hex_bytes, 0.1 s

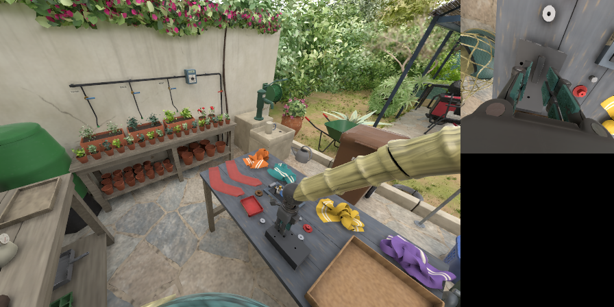R 251 702 413, 0 100 0, 83 0 56, 31. Base. Camera 810, 0 56 83, 100 0 0

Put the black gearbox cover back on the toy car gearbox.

7FE80185C800800800B9B800800800
